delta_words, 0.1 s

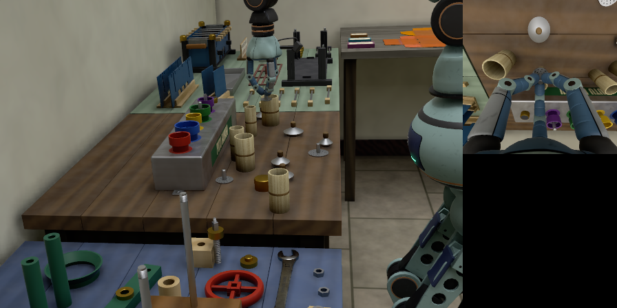R 67 421 1600, 0 100 1, -63 1 -78, 4, tips 0 -9 146, 10 5 146, -9 5 146. Base. Camera 1352, -2 35 94, 100 6 0

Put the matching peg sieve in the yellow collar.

R left 42 up 13 near 35 tipaway 0 close 4t500513493i483490489m517491489
